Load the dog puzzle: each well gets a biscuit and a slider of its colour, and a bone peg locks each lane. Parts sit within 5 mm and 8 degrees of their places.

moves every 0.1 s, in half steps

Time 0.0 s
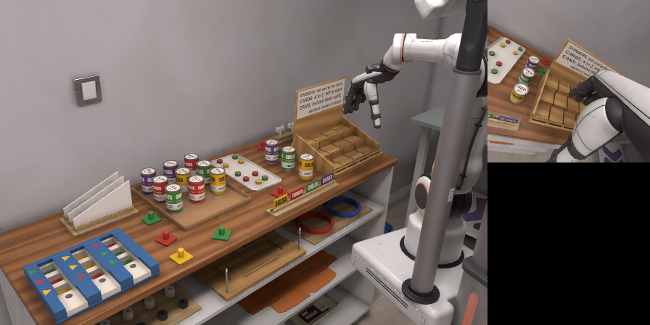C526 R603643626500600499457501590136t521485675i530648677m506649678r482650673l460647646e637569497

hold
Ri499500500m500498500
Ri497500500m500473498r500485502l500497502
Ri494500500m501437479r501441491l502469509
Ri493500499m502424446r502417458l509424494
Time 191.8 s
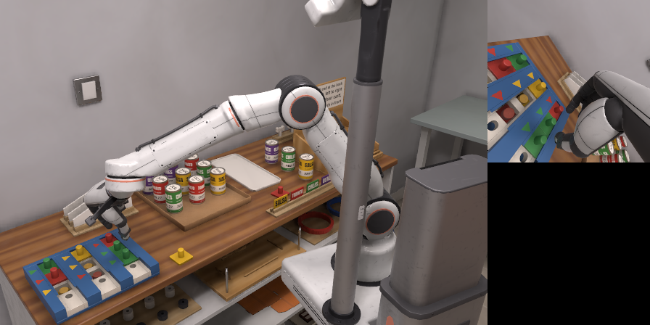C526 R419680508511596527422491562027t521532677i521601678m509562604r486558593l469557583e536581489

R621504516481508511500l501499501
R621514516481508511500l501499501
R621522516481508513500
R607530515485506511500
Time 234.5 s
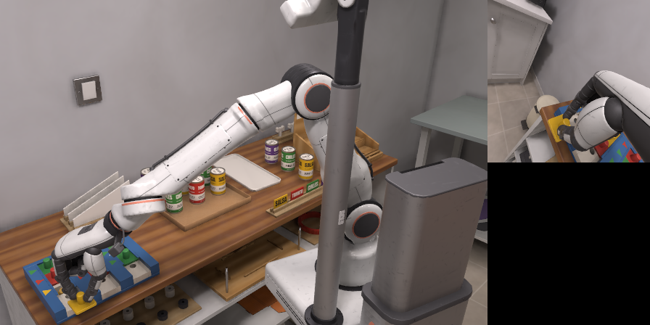C526 R409686449488599496401489512004t522547676i523581678m509564590r485561580l469559572e536575481

R500526500
R502518500
R502508500
hold
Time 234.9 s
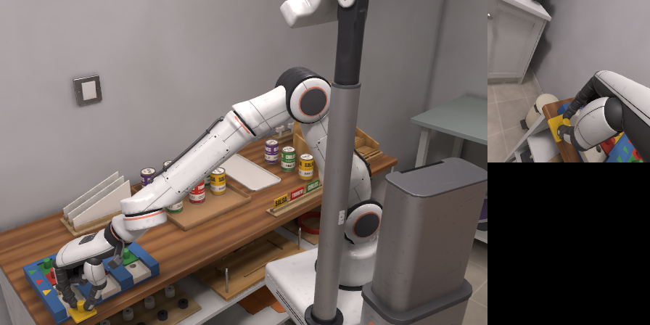C526 R408691449488599497402488514004t522547676i523581678m509564590r485561580l469559572e534576480

hold
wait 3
R500498504
hold
hold
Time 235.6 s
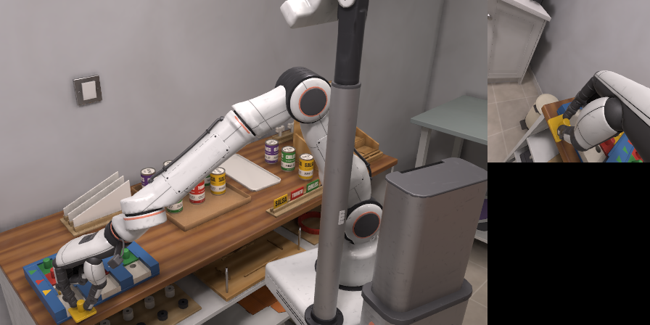C526 R408690449487599497402488514004t522547676i523581678m509564590r485561580l469559572e534576480

hold
R495500510500500498500
R487502519498498498500
R482504525
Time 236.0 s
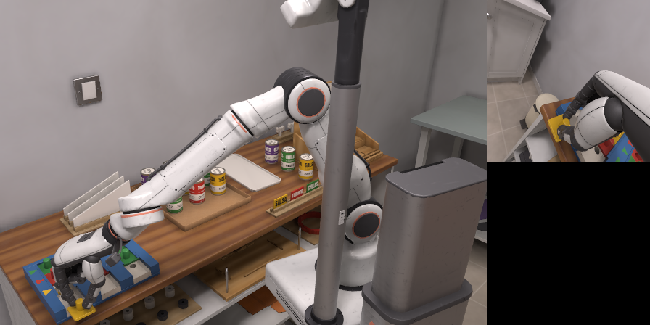C526 R407691450488599497402489514004t522547676i523581678m509564590r485561580l469559572e533577480

R480504529
R474502532
R472502536
R470502538
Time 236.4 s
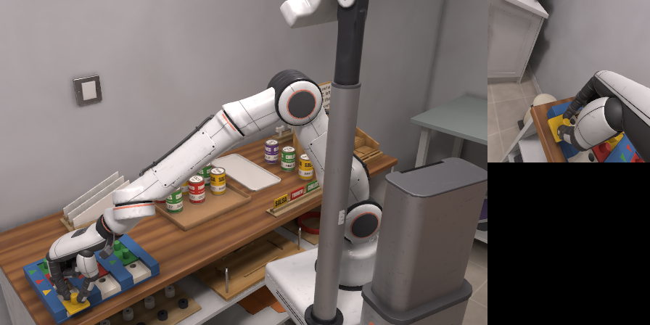C526 R402692457489599496401489513004t522547676i523581678m509564590r485561580l469559572e529579482

R467502542
R465500544
R465498542
R468496538
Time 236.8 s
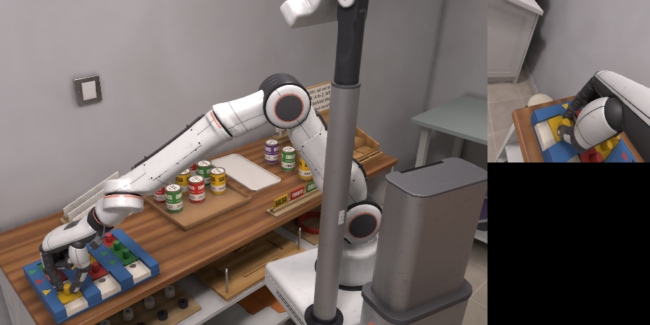C526 R394693465489599495401490513004t522547676i523581678m509564590r485561580l469559572e523582485

R476498532
R482496525
R487496517
R495498510
